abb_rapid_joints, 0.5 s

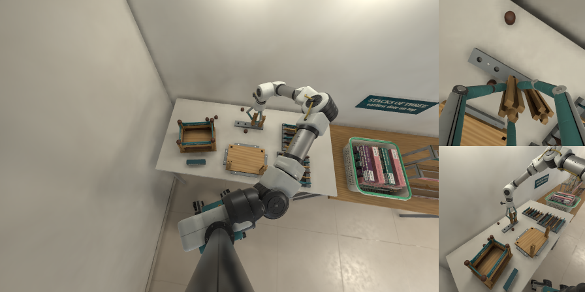R joints -62 127 19 74 -54 52 -63, 547 -476 111, 0 0 -100, -47 -88 0, 24, tips 0 -17 198, 17 8 199, -17 8 199. Torso joints 453. Base. Camera 35 -31 1134, 36 -12 -92, -34 -94 0
MoveAbsJ [-61.8,127.5,18.8,74.4,-54.1,51.9,-63.3], vmax, fine, tool0;
g_MoveTo 23.8;
Set_thumb [0.0,-17.0,197.6];
Set_index [17.5,8.4,198.7];
Set_middle [-16.6,8.1,198.8];
Set_torso [453.2];
Set_base [0.0,0.0,0.0];

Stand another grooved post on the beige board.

MoveAbsJ [-51.0,131.8,13.7,95.4,-61.8,47.1,-43.0], vmax, fine, tool0;
g_MoveTo 8.8;
Set_thumb [0.0,-11.3,196.4];
Set_index [3.4,4.4,194.6];
Set_middle [-2.8,2.2,193.9];
Set_base [0.0,-0.2,0.0];
